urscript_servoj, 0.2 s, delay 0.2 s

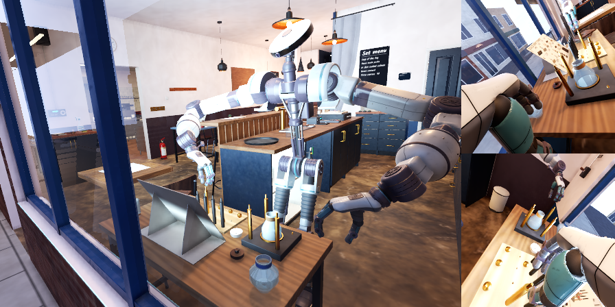R joints 65 74 -80 116 103 -43 -54, 483 -264 918, 1 5 -100, 18 98 5, 36, tips 21 30 153, 33 86 154, 9 86 154. L joints 31 74 -43 93 128 -44 -78, 569 431 892, 13 -23 -96, -47 84 -26, 68, tips 21 -14 153, 34 -102 155, 9 -102 154. Torso joints 554. Base. Camera 1310 658 1338, -73 -65 -22, -65 76 -6
servoj([1.1313, 1.2864, -1.3933, 2.0242, 1.7962, -0.7564, -0.9352]) # right
rq_move(178) # right
set_thumb([0.021, 0.030, 0.153]) # right
set_index([0.033, 0.086, 0.154]) # right
set_middle([0.009, 0.086, 0.154]) # right
servoj([0.5459, 1.2924, -0.7477, 1.6316, 2.2366, -0.7623, -1.3630]) # left
rq_move(110) # left
set_thumb([0.021, -0.014, 0.153]) # left
set_index([0.034, -0.102, 0.155]) # left
set_middle([0.009, -0.102, 0.154]) # left
set_torso([0.554])
set_base([0.000, 0.000, 0.0000])

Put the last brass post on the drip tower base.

servoj([1.1278, 1.2871, -1.3933, 2.0174, 1.7977, -0.7582, -0.9429]) # right
set_thumb([0.021, 0.030, 0.154]) # right
set_index([0.033, 0.087, 0.154]) # right
set_middle([0.009, 0.087, 0.155]) # right
servoj([0.5462, 1.2925, -0.7482, 1.6319, 2.2357, -0.7622, -1.3620]) # left
rq_move(109) # left
set_base([0.000, 0.000, 0.0001])
